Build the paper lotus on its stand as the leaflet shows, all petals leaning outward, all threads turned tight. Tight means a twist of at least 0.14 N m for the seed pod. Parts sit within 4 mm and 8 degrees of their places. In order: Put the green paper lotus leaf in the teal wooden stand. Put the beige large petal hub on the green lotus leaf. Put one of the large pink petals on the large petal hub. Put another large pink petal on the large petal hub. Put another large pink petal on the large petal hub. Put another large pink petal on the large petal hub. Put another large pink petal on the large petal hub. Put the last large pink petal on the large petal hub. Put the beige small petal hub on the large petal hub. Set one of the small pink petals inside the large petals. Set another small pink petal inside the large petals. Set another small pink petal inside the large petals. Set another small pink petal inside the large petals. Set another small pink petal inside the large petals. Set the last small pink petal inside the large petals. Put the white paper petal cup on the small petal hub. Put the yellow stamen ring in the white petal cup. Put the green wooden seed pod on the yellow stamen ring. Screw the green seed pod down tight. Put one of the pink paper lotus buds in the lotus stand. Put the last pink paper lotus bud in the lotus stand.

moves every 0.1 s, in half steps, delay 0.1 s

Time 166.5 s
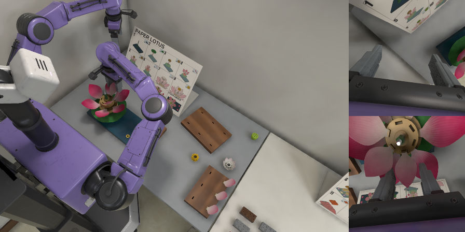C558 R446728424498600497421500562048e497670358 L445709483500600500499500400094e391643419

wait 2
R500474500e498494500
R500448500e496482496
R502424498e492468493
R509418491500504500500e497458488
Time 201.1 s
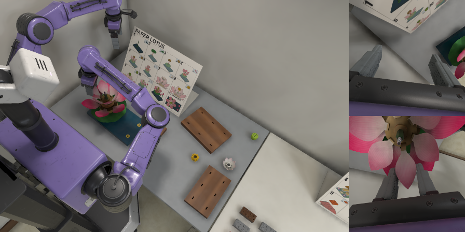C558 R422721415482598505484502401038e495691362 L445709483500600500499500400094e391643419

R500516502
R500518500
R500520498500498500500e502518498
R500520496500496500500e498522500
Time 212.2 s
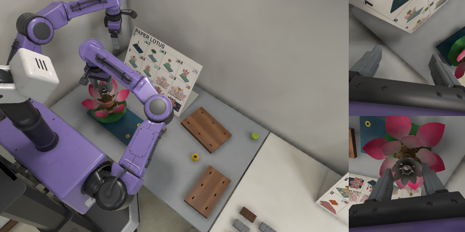C558 R437714412500600500402500522056e499668356 L445709483500600500499500400094e391643419

R500548498
R500552500
R500554500
R500542500e506528504
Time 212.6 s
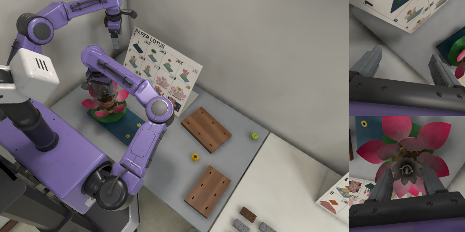C558 R437722412500600500402500522056e500672357 L445709483500600500499500400094e391643419

hold
hold
hold
hold
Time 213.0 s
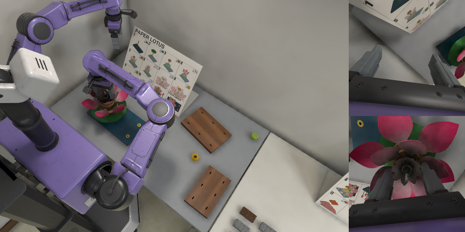C558 R437727412500600500402500522056e500676358 L445709483500600500499500400094e391643419

R498500500500500500510
R500500500500500500504
hold
hold
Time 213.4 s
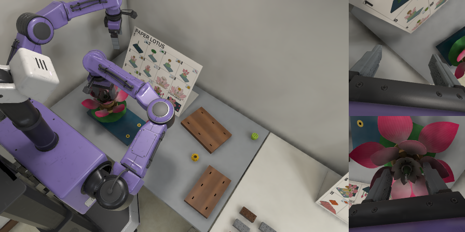C558 R437727412500600500402500522060e500676358 L445709483500600500499500400094e391643419

hold
hold
R500472500
R500444498
R504420496500502500500e495454490
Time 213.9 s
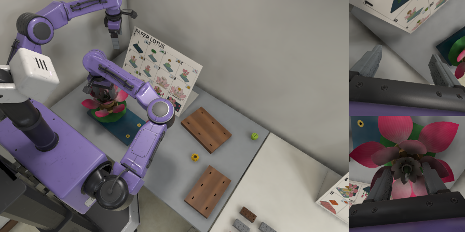C558 R437726412500600500402500522060e500676358 L445709483500600500499500400094e391643419

R515416489500506500500e505452482
R552426472500518500500e539454461
R594440450500532500500e575456435
R633460429500546500500e607464405
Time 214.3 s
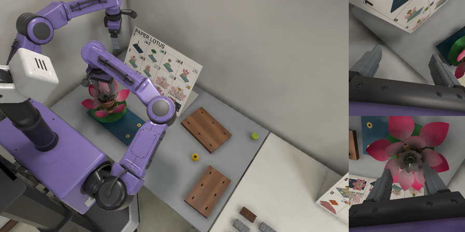C558 R440713410500600500403500526060e501668355 L445709483500600500499500400094e391643419

R656478415500554500484e620476384
R669496408498558500500e620488368
R671510406498560500500e612500356
R671522406498562500500e599510349
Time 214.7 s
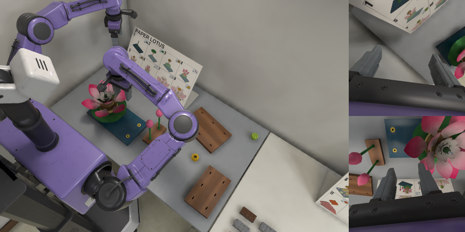C558 R463710398500600501414500551044e518664340 L445709483500600500499500400094e391643419

R671530406498562500500e585522344
R671538406498560500500e571534343
R671546406498560500500e557544344
R667556407498558500500e543552349
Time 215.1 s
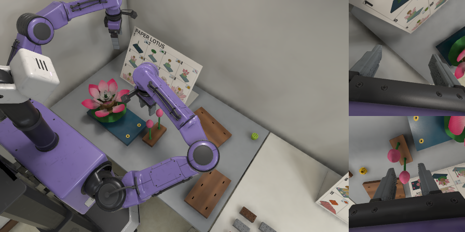C558 R490714384500600501435499576044e533666316 L445709483500600500499500400094e391643419

R665566409498558500500e528558354
R661578411498558500500e516564363
R657590413498556500500e505566374
R648604418498552498500
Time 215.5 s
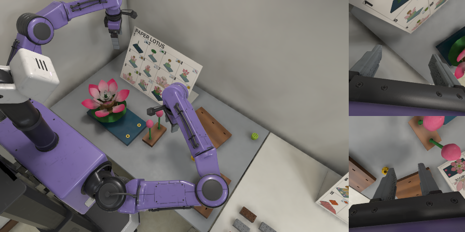C558 R515724371499600501461499592044e539675293 L445709483500600500499500400094e391643419

R638620423498548498500
R617640434498542498500
R596652445498534498500
R567644461498522498500
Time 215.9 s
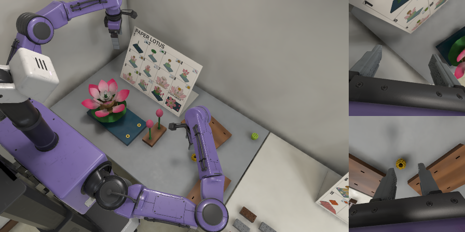C558 R535742360499600500485500599044e538684277 L445709483500600500499500400094e391643419

R540622475500514498500
R519580487500506498500
R508544495
hold
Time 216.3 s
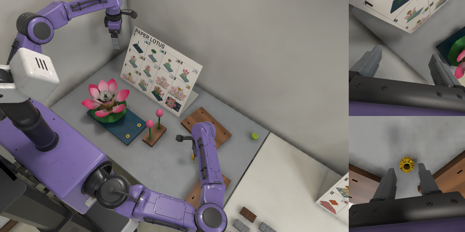C558 R542759356500600500493500600044e537689274 L445709483500600500499500400094e391643419

hold
hold
hold
R500512500
R502524500e504510504
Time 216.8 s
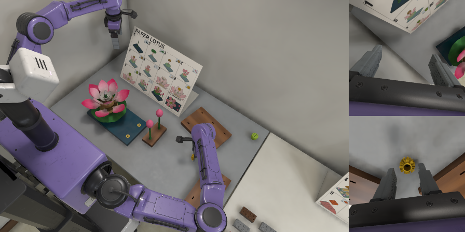C558 R542761356500600500493500600044e537689274 L445709483500600500499500400094e391643419

R502534500e500512506
R502536500e499514508
R500526500
hold
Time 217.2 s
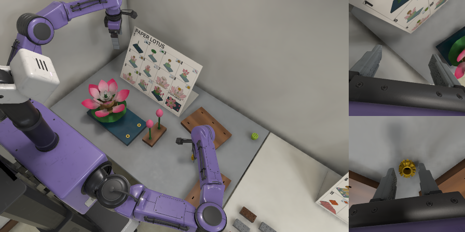C558 R542765356500600500493500600044e538690275 L445709483500600500499500400094e391643419

hold
hold
hold
R500500500500500502497
hold
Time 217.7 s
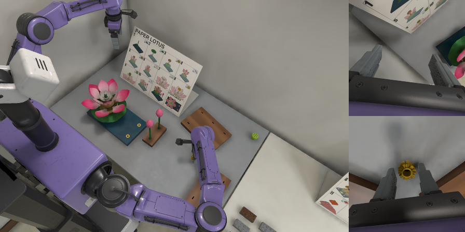C558 R542767356500600500493500600044e538691275 L445709483500600500499500400094e391643419

hold
R500500500500500500497
hold
R500500500500500500497
